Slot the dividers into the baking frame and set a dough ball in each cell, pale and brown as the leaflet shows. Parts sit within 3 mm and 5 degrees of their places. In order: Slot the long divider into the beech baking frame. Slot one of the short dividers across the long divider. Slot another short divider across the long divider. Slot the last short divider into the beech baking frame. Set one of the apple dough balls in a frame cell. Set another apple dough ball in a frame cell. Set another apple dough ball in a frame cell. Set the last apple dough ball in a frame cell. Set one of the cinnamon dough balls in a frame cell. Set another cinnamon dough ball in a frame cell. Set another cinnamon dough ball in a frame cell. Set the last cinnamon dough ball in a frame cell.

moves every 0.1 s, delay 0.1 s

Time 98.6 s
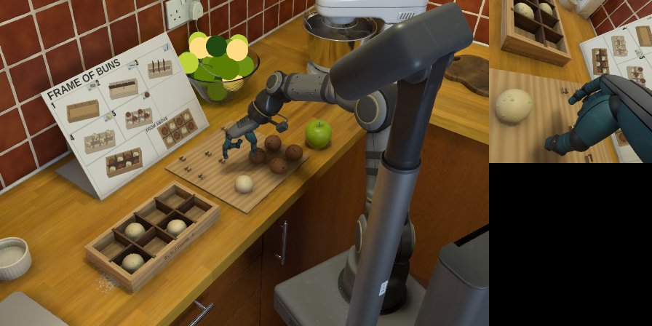C539 R498711520500600500401500488037t513505604i513573606m505537562e568640466

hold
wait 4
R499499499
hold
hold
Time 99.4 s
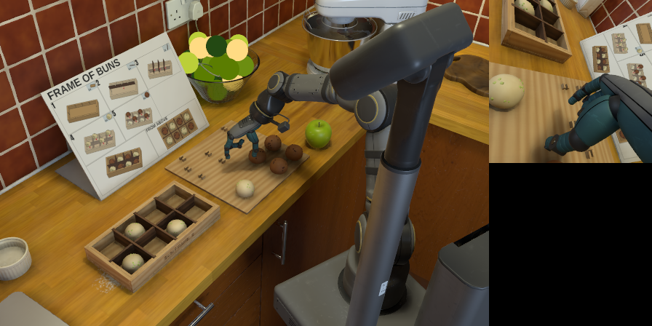C539 R498712520500600500401500488037t513505604i513573606m505537562e568640467

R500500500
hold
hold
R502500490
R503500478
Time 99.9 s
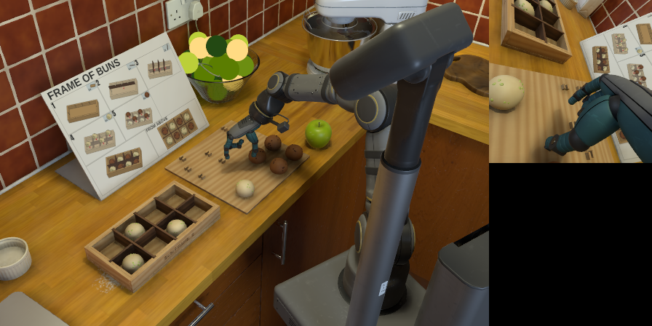C539 R498712520500600500401500488037t513505604i513573606m505537562e568640467

R506499462
R507499453
R508500454
R506501462
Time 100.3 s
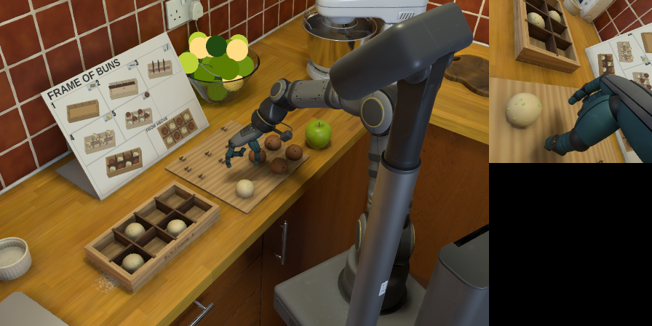C539 R499712511500600501401500488037t513505604i513573606m505537562e569636459

R504501476
hold
hold
hold
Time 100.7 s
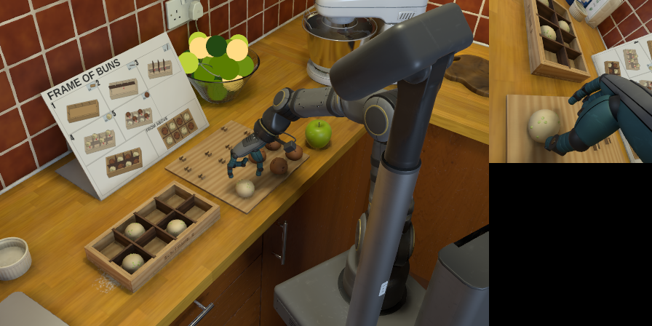C539 R501712501500600501401500488037t513505604i513573606m505537562e568633450

hold
R501510500499500500500
R501519501t500503500i500499500
R501527501t500505500i500496500
R500527501t500505500
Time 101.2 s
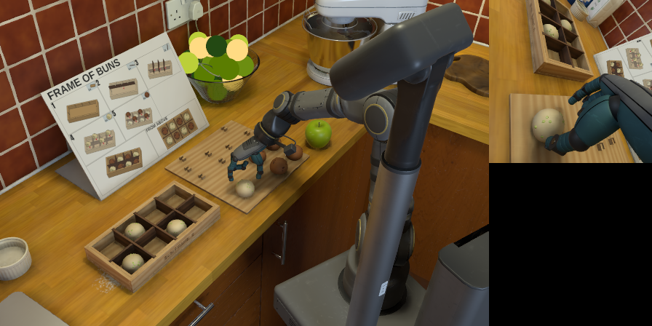C539 R501714501500600500401500487037t513505604i513573606m505537562e569633451

R500521500t500504500
Rt500504500i500496500
Rt500504500i500496500
Ri500496500
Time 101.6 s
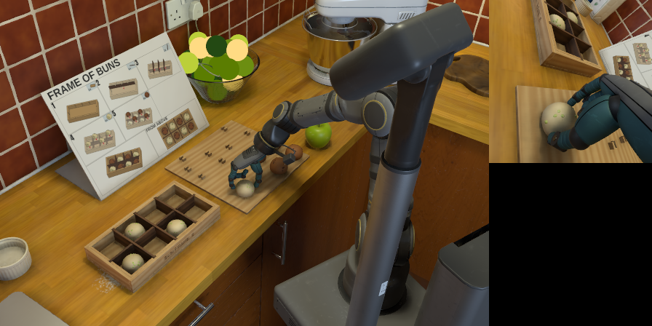C539 R501721501500600500401500488029t513511604i513568606m505537562e569635455

Rt500499500i500499500
Rt500504500i500496500m500500499
R501498501m500500497
R501490501t500506499i500495499
R499480500i500494499m500500497
R490466498m500500497
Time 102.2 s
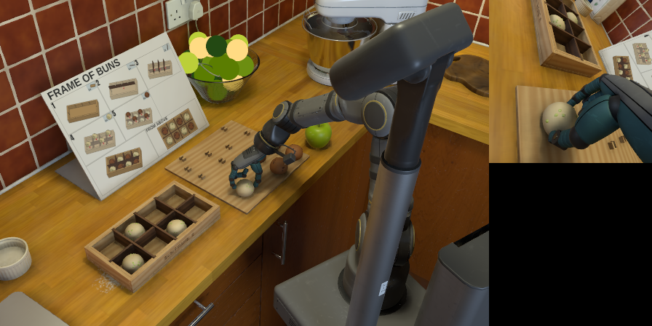C539 R501720501500600500401500488026t513513604i512566605m505537560e569634455

R478458494t500505500
R460464489i501495500
R444477485
R433489482
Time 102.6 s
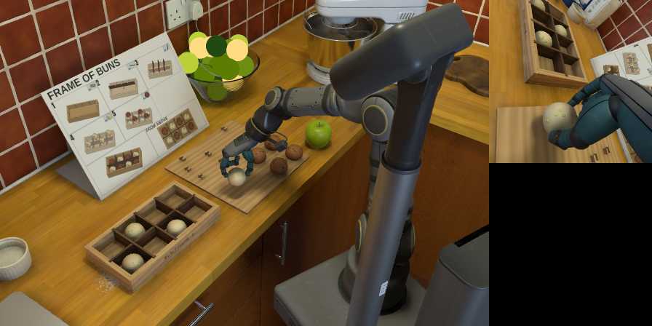C539 R494709499500600500401500488025t513513605i512565605m505537557e568633451

R427496480
R426499479
R428501479
R440506483
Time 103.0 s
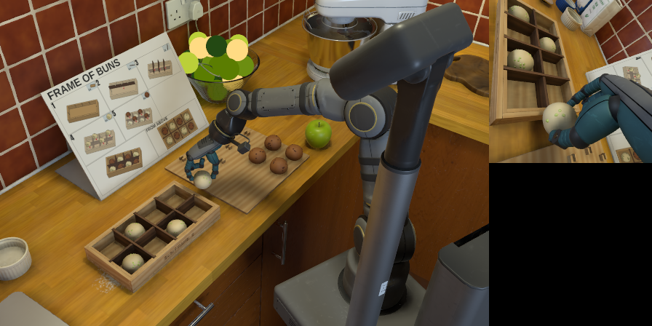C539 R472708493501600499401501487025t513513605i513565606m505537557e561636458

R455511487
R473510493t500506499i500495499
hold
R495503499
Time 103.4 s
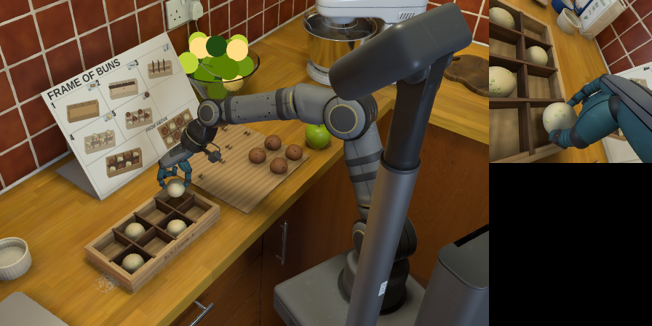C539 R458711489501600499401500487024t513514605i513565605m505537557e552641463

hold
hold
hold
hold
hold
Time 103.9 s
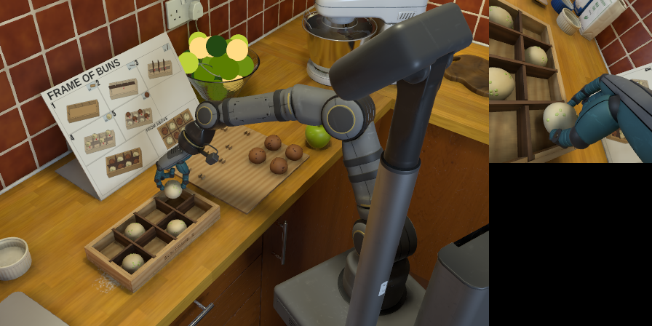C539 R458711489500600500401500488023t513515604i512565605m505537557e551642464

R501499501
hold
R502499501
hold
R501499501
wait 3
R501507500
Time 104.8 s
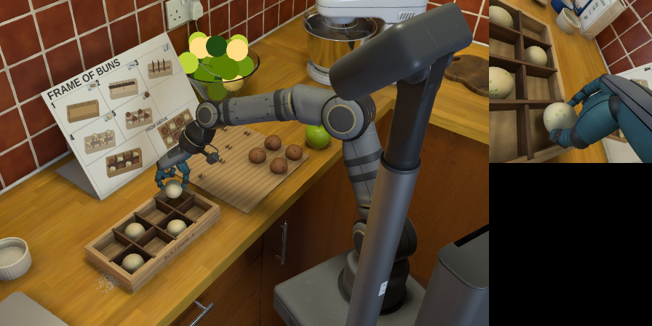C539 R458711489500600500401500488023t513515604i512565605m505537557e552642464

R502515500501500500500
R502522500
R502525500
R501523500
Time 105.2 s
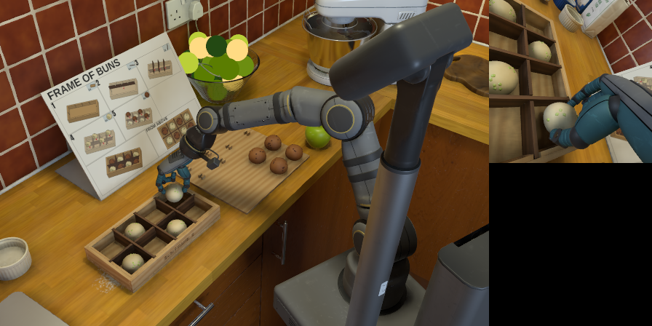C539 R458715489500600500401500488023t513515604i512565605m505537557e551642464

R501519500t500503500i501496500
R501512500t500501500i500499500
Rt500499500i500501500
Rt500499500i500502500
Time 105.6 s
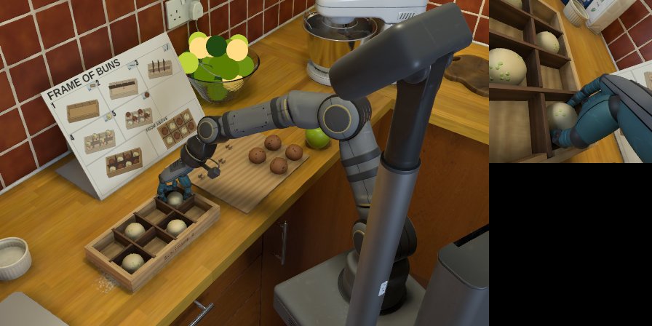C539 R458721489500600501401500488023t513515604i513565605m505537557e550644466

Rt500498500i500502500
R500500501t500497500i500503500
hold
Ri500501500
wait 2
R501486500t500495500i500504500m500500501
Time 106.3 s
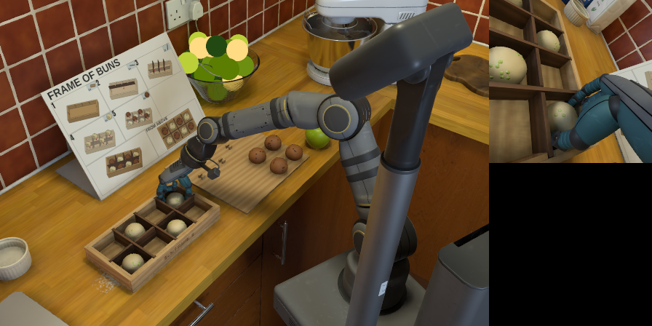C539 R458722489500600501401500488029t512511604i512568605m505537557e550644467

R503474502t500494500i500505500m500500503
R513463511m500500504
R526463522m500500504
R539472535
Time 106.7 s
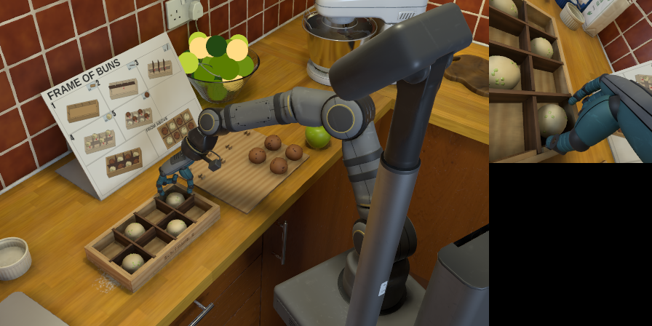C539 R460714490500600501401500488036t512506604i512573605m505537560e552642465

R548483542
R553493547
R555497549
R556499549
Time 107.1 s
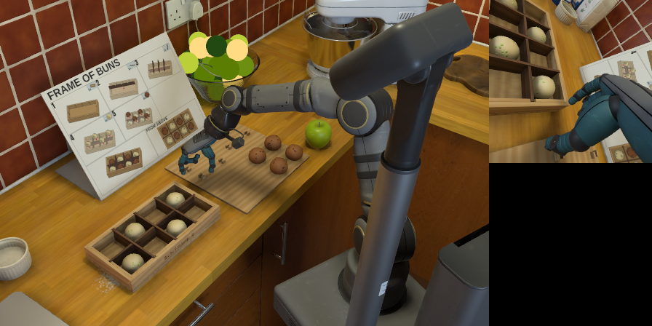C539 R474709503500600501401500488037t512505604i512573605m505537562e559640464

R556500550
R557500549
R557500550
R556500549
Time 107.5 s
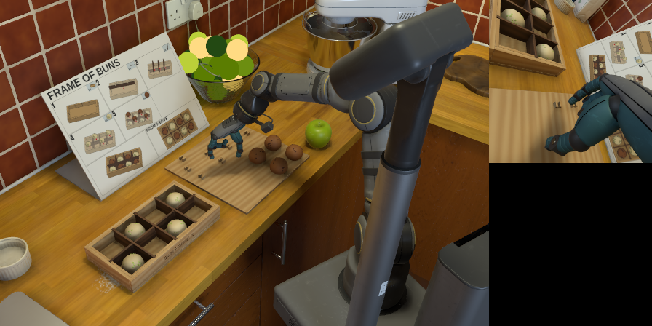C539 R491709518500600501401500488037t512505604i512573605m505537562e566640467

R554503547
R545507539
R534511529
R520510518
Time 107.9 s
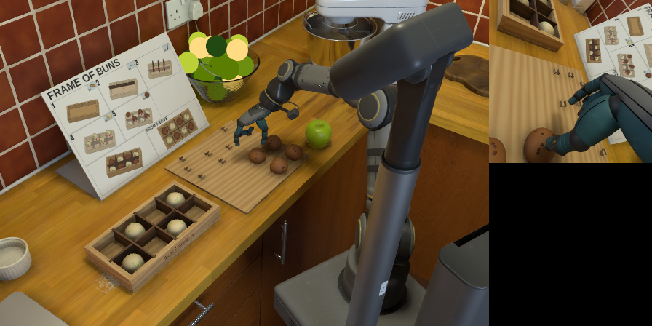C539 R506710532500600500401500487037t512505604i512573605m505537562e571643472

hold
hold
R501501501
hold
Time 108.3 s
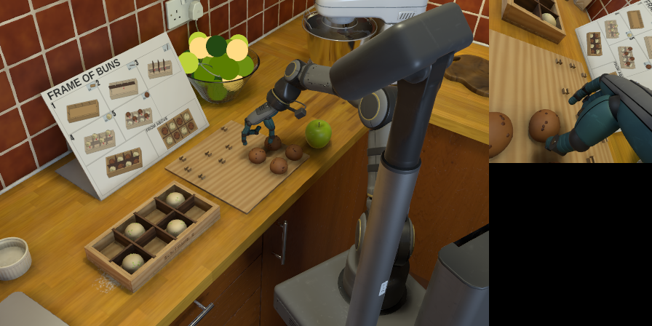C539 R510712535500600501401500488037t512505604i512573605m505537562e572645475

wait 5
R499509499499500500500
R499519499t500503500i500497500
R499527499t500506500i500495500
R500528500i500495500
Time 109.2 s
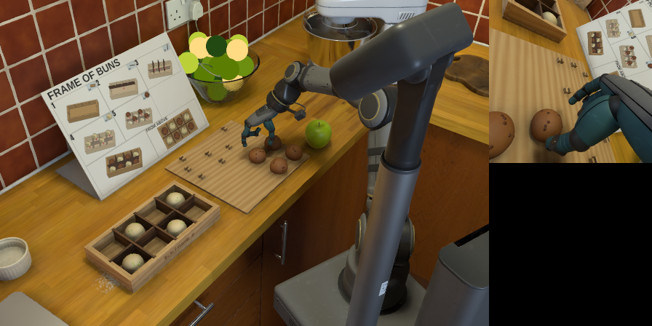C539 R509714535500600500401500488036t512506604i512573605m505537562e572646476

R500521500t500505500i500495500
Rt500504500i500495500
Ri500495500
Rt500499500i500499500
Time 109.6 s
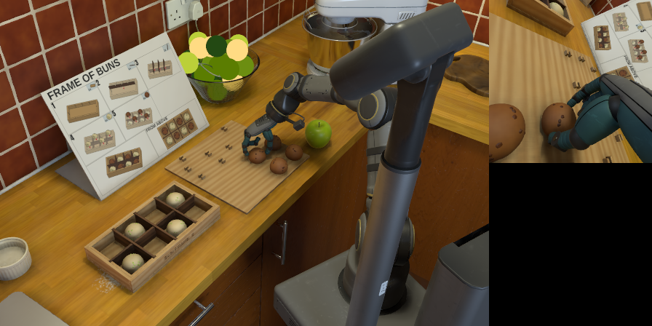C539 R509721535500600500401500488028t512511604i512567605m505537562e572648478

Rt501504500i501496500m500500499
Rm500500497
R501499500t501505500i501495500
R501490500t500505500m500500497
R499480499i500495499m500500498
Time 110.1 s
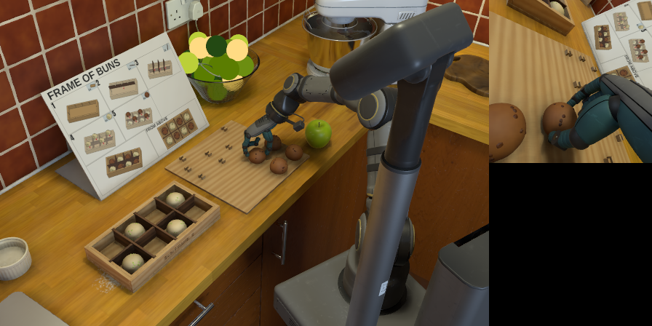C539 R509721535500600500401500488026t513512605i513565605m505537560e572648478

R492465493t500505499i500494499m500500498
R483458483
R470464469
R458477457
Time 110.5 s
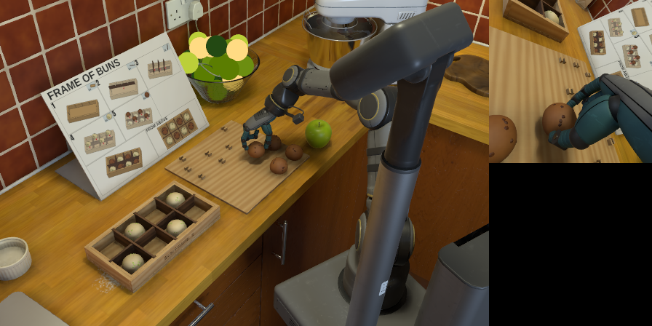C539 R508715534500600500401500488025t513512605i513564605m505537557e572645475

R451489449
R447496445
R446498444
R446500444
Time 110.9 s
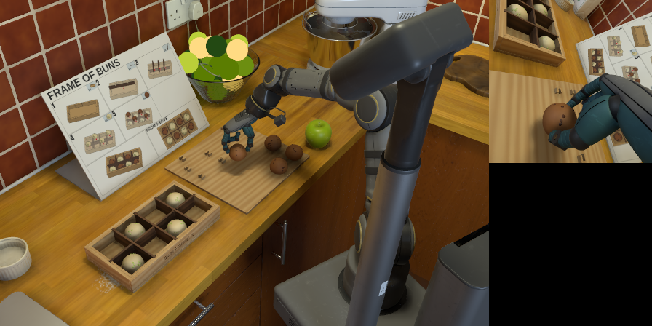C539 R494708519500600500401500488025t513513604i513564605m505537557e568640467

R445500444
R445500443
R445499443
R446499443
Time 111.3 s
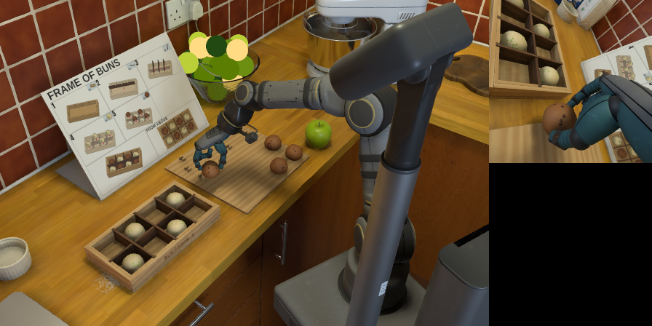C539 R477708502501600500401500488024t513513604i513564605m505537557e562638462

R446499444
R446499444
R446499444t500505500m500500499
R445499443
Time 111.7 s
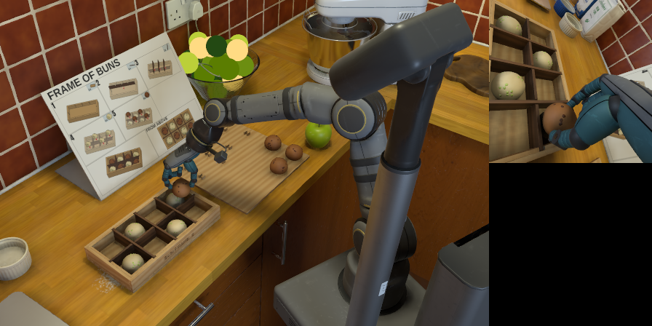C539 R460708484501600500401501488024t513513604i513563605m505537557e554639460

R445499443
R445499444
R446500444
R448501446
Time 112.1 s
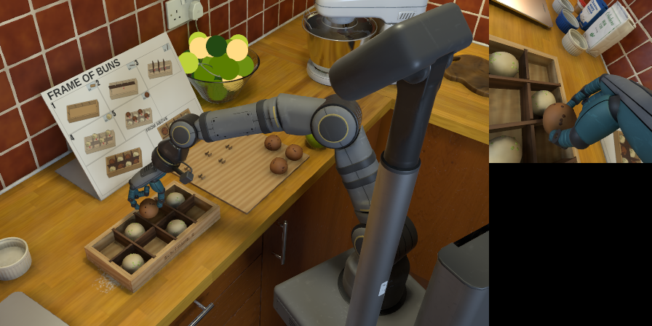C539 R446708469501600500401501488024t513514604i513563605m505537556e543642457

R457506455
R468510466
R482510480
hold
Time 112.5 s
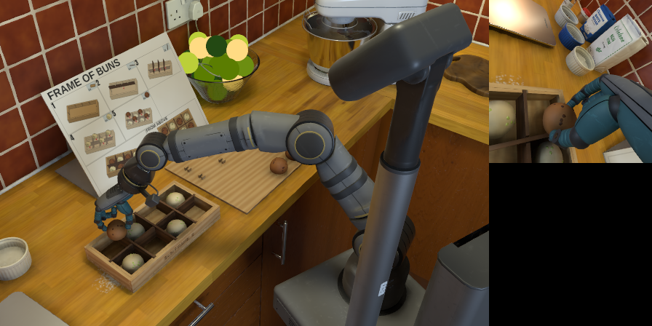C539 R429709452501600500401501488024t513514604i513563605m505537556e532648452

hold
hold
hold
hold
hold
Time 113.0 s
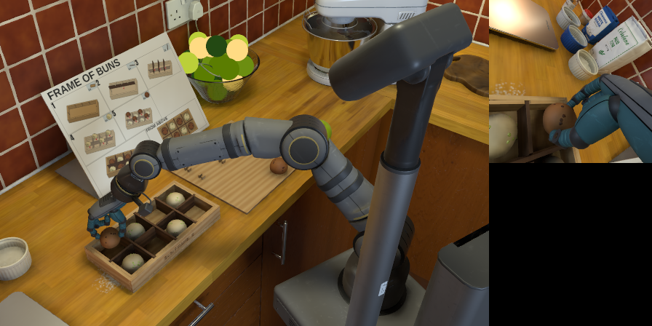C539 R427711449500600500401500488023t513514604i513563605m505537556e530649451

R501499502
hold
R501498502
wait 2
R501499501
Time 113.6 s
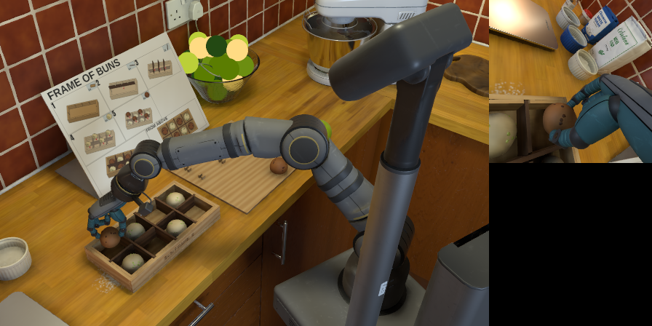C539 R427711449500600500401500488023t513514604i513563605m505537556e530649451

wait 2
R500507500
R500515500
R500523500
R501525500
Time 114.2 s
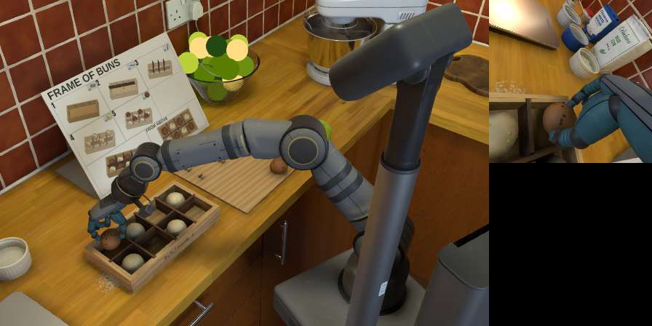C539 R427713449500600500401500488023t513514604i513563605m505537556e529650452

R501523500
R501518501i500496500
R501512501t500501500i500499500
Rt500499500i500501500
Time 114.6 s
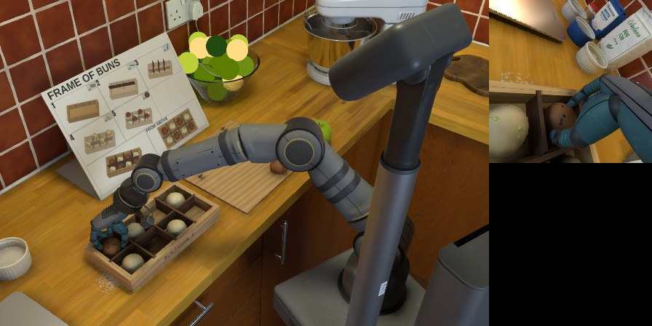C539 R427720449500600500401500488023t513514604i513563605m505537556e528651452

Rt500498500i500501500
Rt500498500i500502500
Rt500497500i500503500
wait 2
Rm500500501
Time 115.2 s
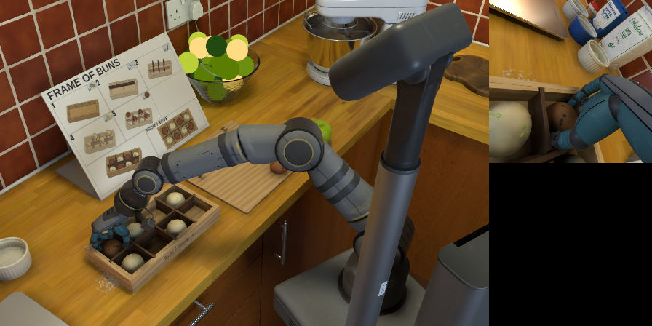C539 R427722449500600500401500488029t512510605i512567605m505537557e528652453

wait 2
R501485500t500495500i500506500m500500502
R503471502i500508500m500500503
R515461512i500509500m500500504
R531462524i500503500
R546473535i500499500m500500502
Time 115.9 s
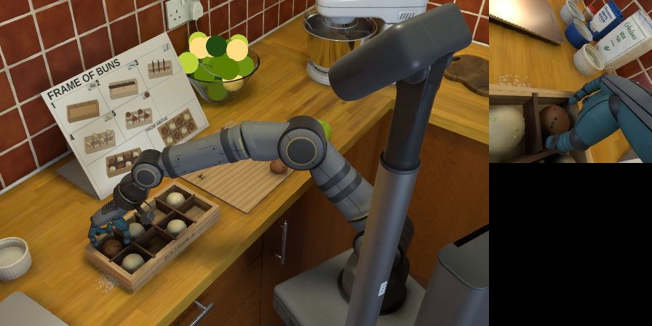C539 R428715450500600500401500488037t512506605i512574605m505536560e530650452

R556484542
R561493546m500500501
R563498547
R564500548
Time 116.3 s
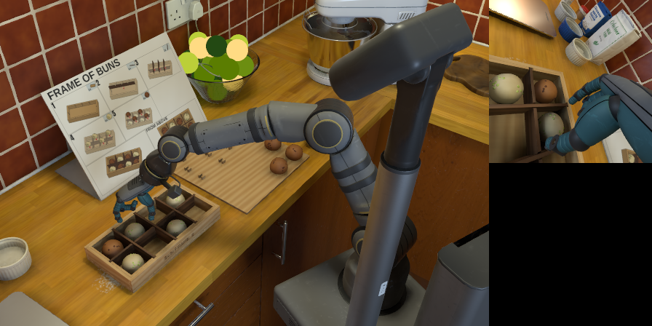C539 R442709461499600500401499488037t512505605i512574605m505536562e543641455

R564500548
R564500549
R564500549
R564500548
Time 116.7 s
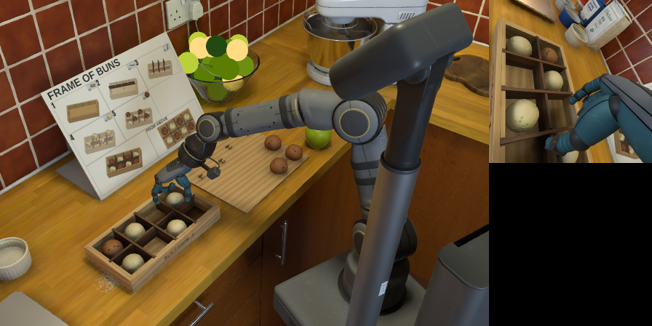C539 R461708476499600500401499488037t512505605i512574605m505536562e556636455

R564500548
R564500548
R563500549
R563500548
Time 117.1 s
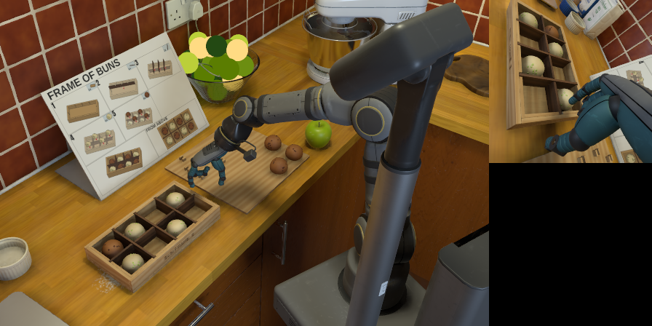C539 R481709491500600500401500488037t512505605i512574605m505536562e564634452

R563500548
R564500548
R564500548
R563501548
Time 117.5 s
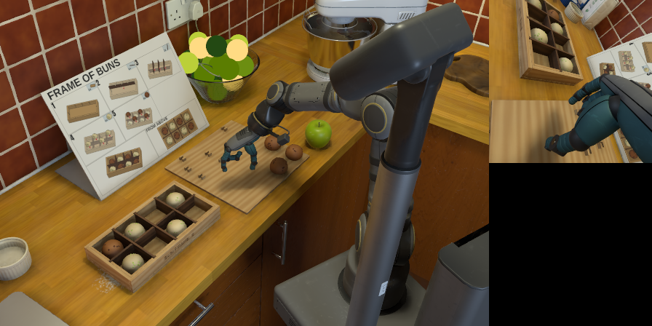C539 R500709505500600500401500488037t512505605i512574605m505536562e569634453

R561502546
R551507539
R539511529
R524510518
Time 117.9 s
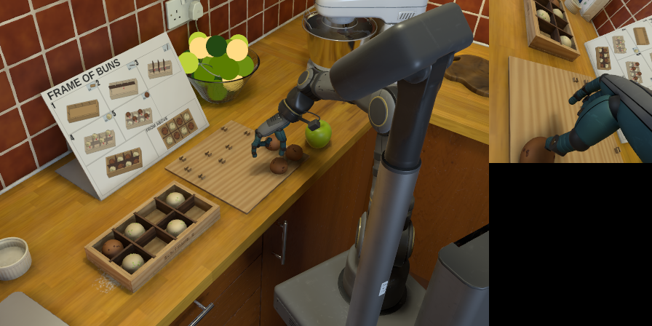C539 R518709519500600500401500488037t512505605i512574605m505536562e573636459

hold
R505503504
hold
hold
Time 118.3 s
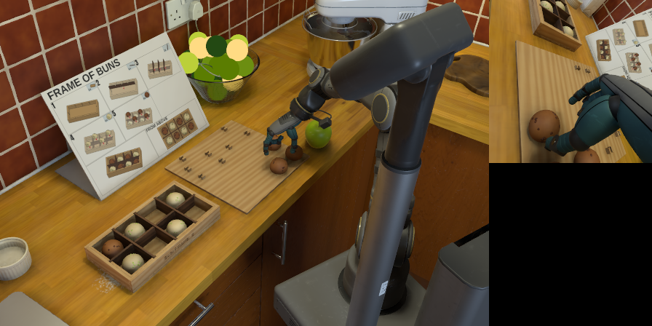C539 R524712524500600500401500487037t512505605i512574605m505536562e575637462

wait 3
R499500500
hold
hold
R499510499
R499520499501500500500t500502500i500497500
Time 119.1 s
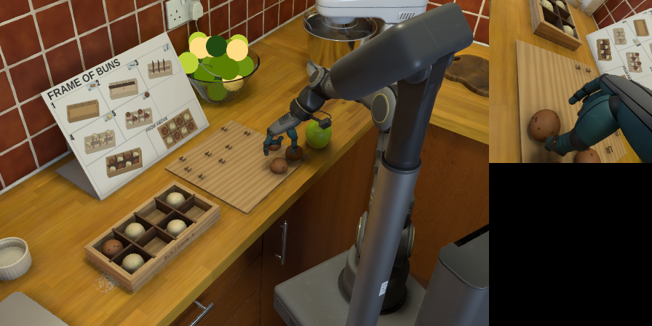C539 R524712524500600500401500488037t512505605i512574605m505536562e575637462

R499527499t500504500i500495500
R499528500t500504500i500495500
R500521500t500504500i500495500
Rt500504500i500495500
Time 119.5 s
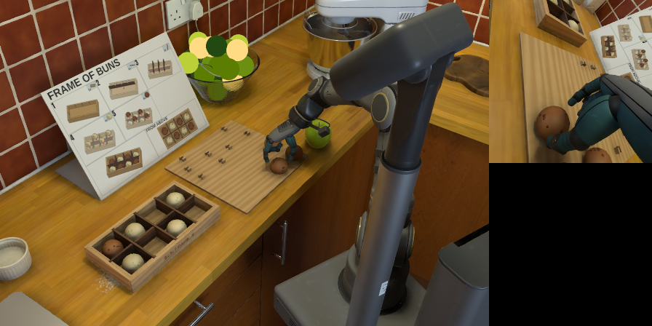C539 R524719524500600500401500488033t513508605i512570605m505536562e575638464

Rt500504500i500495500
Rt500504500i500495500
Rt500501500i500498500
Rt501504500i501495500m500500498
R500499500m500500497
R500491500t501505499i501494499
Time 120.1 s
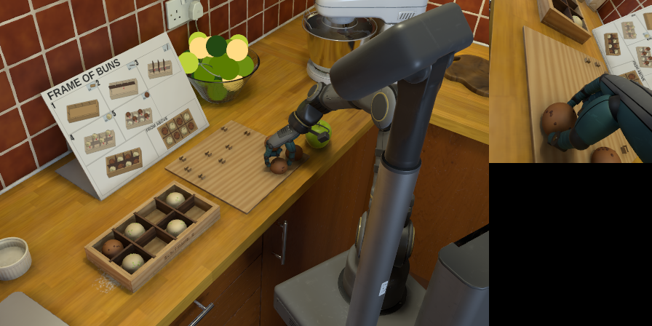C539 R524722524500600501401500488028t513511605i512565605m505537562e575639465

R499481499t500505499m500500497
R493466494t500506499
R485457486m500500498
R471463473t500506500
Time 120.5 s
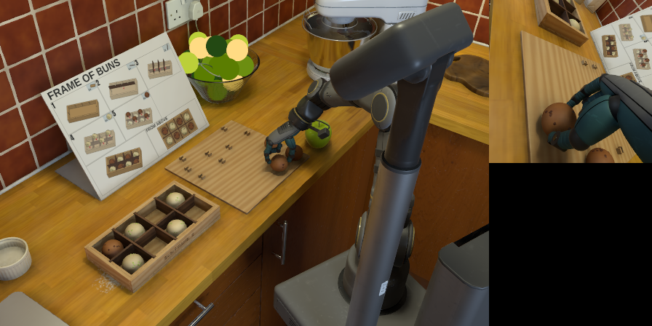C539 R523717523500600501401500488026t513511604i513564605m505537558e575638463

R460476461
R451489453
R448496449
R446499448
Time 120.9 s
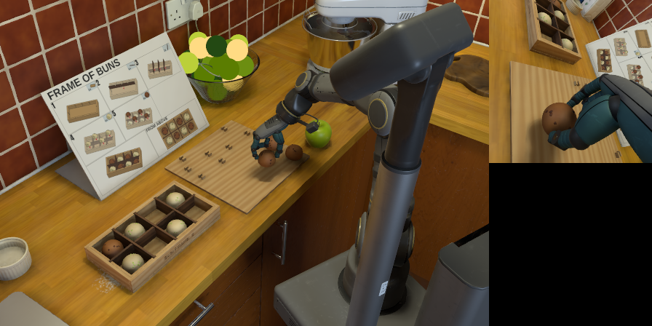C539 R513708513500600501401500488025t513512604i513564605m505537557e571634454

R446500447
R446500447
R446499447
R446499447
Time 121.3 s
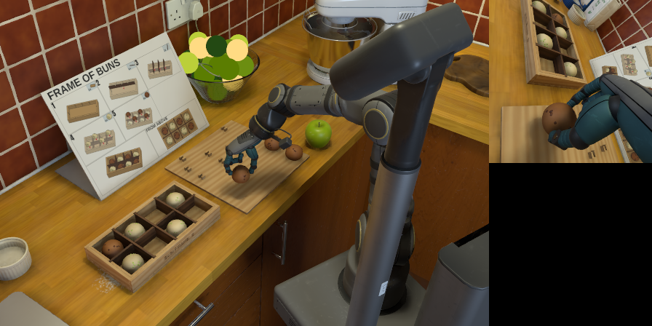C539 R496708497501600501401501488025t513513604i513563605m505537557e567632446

R445499448
R445500447499500501500
R445499447
R446499447
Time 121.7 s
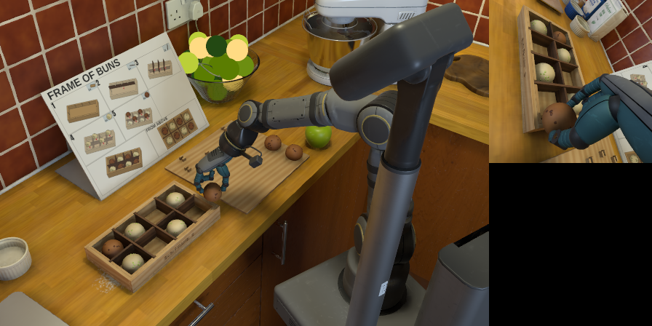C539 R479708481501600501401501488024t513513604i513563605m505537557e564632445

R446499447
R446500448
R448501450
R456506458
